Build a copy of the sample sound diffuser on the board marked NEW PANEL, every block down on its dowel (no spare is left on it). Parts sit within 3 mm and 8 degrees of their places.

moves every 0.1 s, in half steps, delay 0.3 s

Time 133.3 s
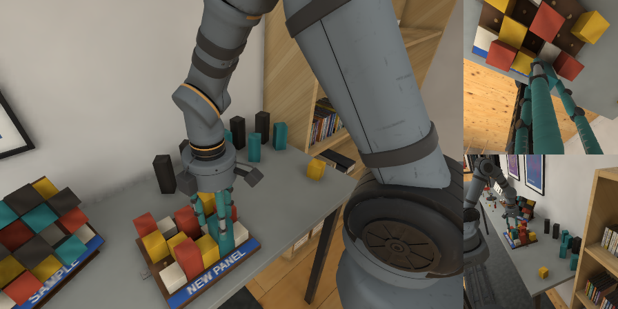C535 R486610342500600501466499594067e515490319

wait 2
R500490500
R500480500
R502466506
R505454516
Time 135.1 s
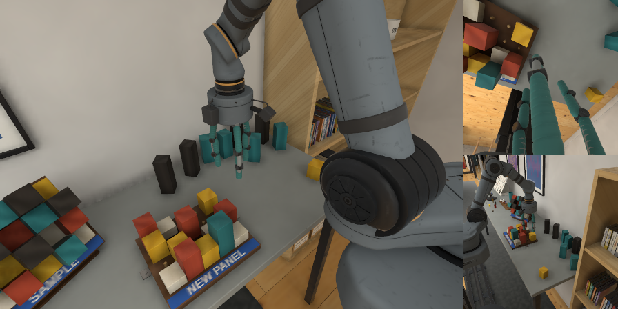C535 R499596382499600500476500597073e524490342

R529508602502508500500
R529508600502510502500
R529508600502508502500
R529508600502508500500
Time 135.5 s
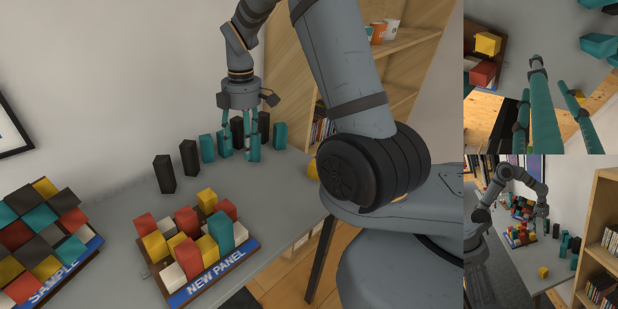C535 R506597404500600499482501598073e526496359

R529508596502508500500
R526508588502508502500
R519512571502506502500
R514516551502504502500
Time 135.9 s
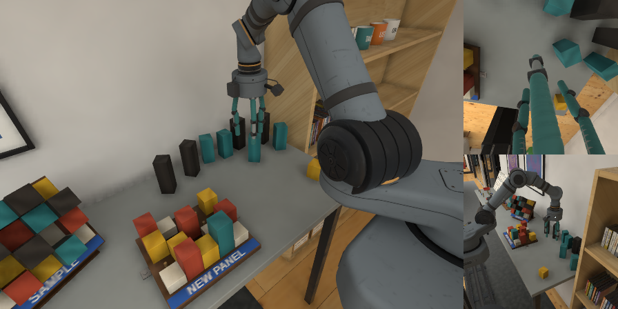C535 R512599425500600499489501599072e530503377

R508518530
R503516514
hold
hold
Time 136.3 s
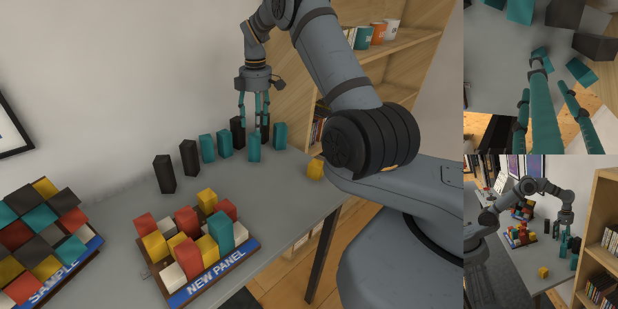C535 R517602439500600499493501600073e533510387

R500500500
hold
R500504500
R500516500
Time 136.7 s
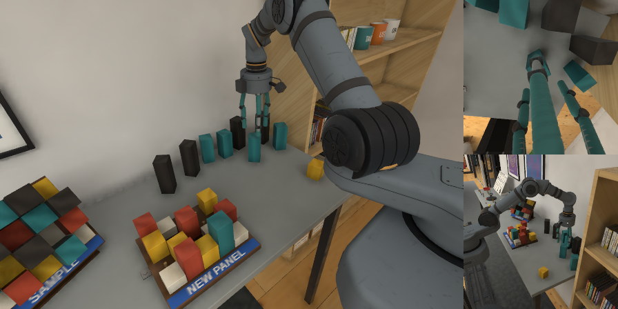C535 R517603440499600500492500600073e532510387

R500530500e494520504
R500534500
R500532500
R500526500
